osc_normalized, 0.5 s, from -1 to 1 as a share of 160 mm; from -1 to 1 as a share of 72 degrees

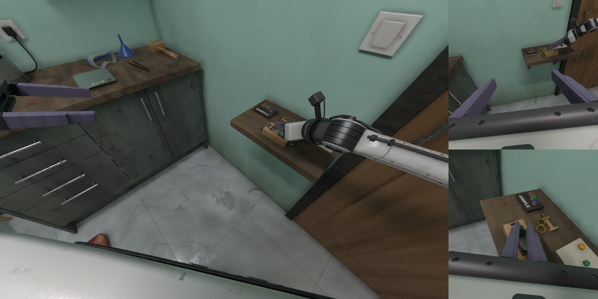R 622 -119 65, 77 29 -56, 36 -93 0, 16. L 403 401 234, 67 -65 -36, -69 -72 4, 128. Camera 146 14 437, 64 12 -76, 18 -98 0

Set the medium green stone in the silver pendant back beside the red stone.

[0.000, 0.002, -0.053, 0.000, 0.000, 0.000, 0.81, 0.000, 0.000, 0.000, 0.000, 0.000, 0.000, -1.00]
